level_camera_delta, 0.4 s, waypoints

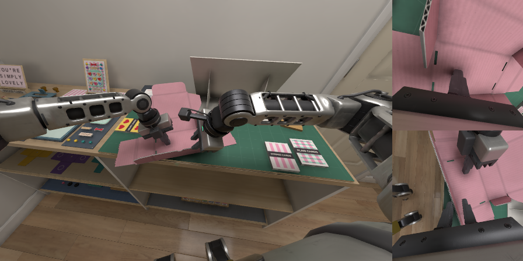R -4 338 283, -41 87 29, -10 -36 93, 22. L -119 412 349, 25 97 6, 94 -26 21, 0. Base. Head -14 45. Camera 436, 0 71 71, 100 0 0

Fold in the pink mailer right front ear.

R561519478476506519485 L500515500499500501500 B500500500 E501500
